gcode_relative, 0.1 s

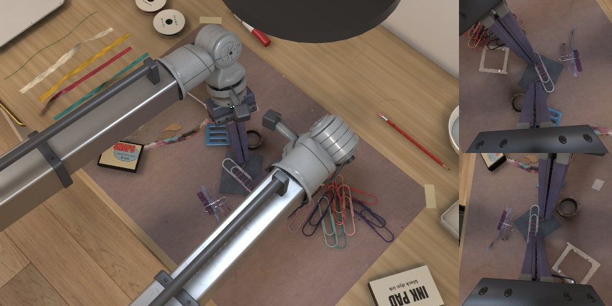R 777 -53 19, -22 38 -90, 97 -1 -24, 1. L 795 9 18, -14 -40 -90, -94 34 0, 1. Camera 405 -339 1046, 33 32 -89, 71 -71 1

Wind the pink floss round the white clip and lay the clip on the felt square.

T1 G91 G1 X0.0 Y0.0 Z0.0 A0.0 B0.0 C0.0 S8.6
T2 G91 G1 X0.0 Y0.0 Z0.0 A0.0 B0.0 C0.0 S4.9
